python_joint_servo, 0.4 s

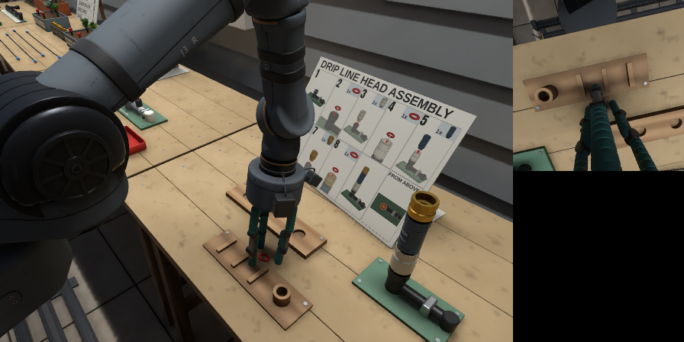R joints 51 -41 56 116 -3 20 147, 431 -170 17, -15 4 -99, -25 96 8, 46. Torso joints 824. Base. Camera 45 -420 557, 67 46 -59, 55 -83 -2
arm.servo_j([0.896, -0.709, 0.971, 2.030, -0.047, 0.346, 2.566])
arm.gripper.move(0.046)
torso.move(0.824)
base.move(0.000, 0.000, 0.000)

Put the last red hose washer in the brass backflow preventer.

arm.servo_j([0.895, -0.704, 0.976, 2.021, -0.041, 0.356, 2.552])
arm.gripper.move(0.021)
